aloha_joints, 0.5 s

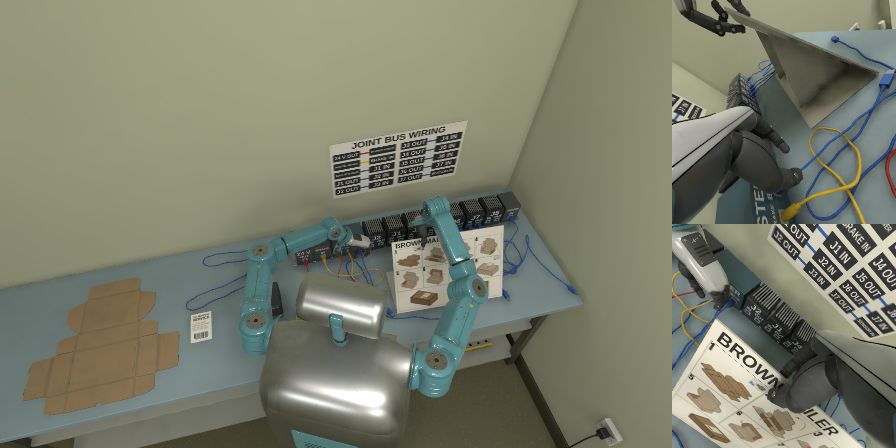R joints 81 19 -49 67 57 -100 12, 586 -165 248, -32 -14 -94, 86 37 -35, 3, tips 15 32 124, 16 55 125, 6 44 74. L joints 80 25 -85 73 89 -48 -21, 574 60 109, 2 1 -100, -45 89 0, 15, tips 15 -26 124, 15 -68 125, 6 -43 74. Torso joints 353. Base. Camera -364 -145 1492, 60 19 -78, 24 -97 -5
[1.398, 0.441, -1.491, 1.269, 1.547, -0.844, -0.365, 0.16, 0.015, -0.026, 0.124, 0.015, -0.068, 0.125, 0.006, -0.043, 0.074, 1.415, 0.337, -0.856, 1.165, 0.996, -1.739, 0.201, 0.03, 0.015, 0.032, 0.124, 0.016, 0.055, 0.125, 0.006, 0.044, 0.074, 0.353, 0.000, 0.000, 0.000]

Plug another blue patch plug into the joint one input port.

[1.398, 0.441, -1.491, 1.269, 1.547, -0.845, -0.365, 0.15, 0.016, -0.025, 0.124, 0.016, -0.067, 0.125, 0.006, -0.043, 0.074, 1.415, 0.337, -0.856, 1.165, 0.996, -1.739, 0.201, 0.00, 0.015, 0.036, 0.124, 0.017, 0.051, 0.125, 0.006, 0.043, 0.074, 0.353, 0.000, 0.000, 0.000]
